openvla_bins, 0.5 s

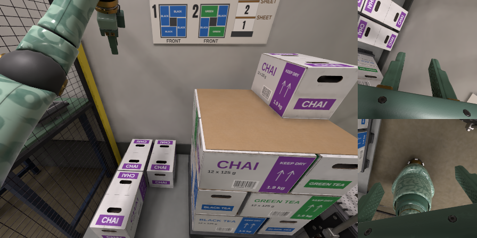R 475 254 80, -1 83 55, 54 47 -70, 110. L -232 -263 488, -22 43 87, -21 -90 39, 37. Base. Head 17 33. Camera 997, 0 -84 -55

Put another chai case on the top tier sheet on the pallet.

128 128 128 128 128 128 255 112 191 154 128 136 140 87 128 128 128 128 128
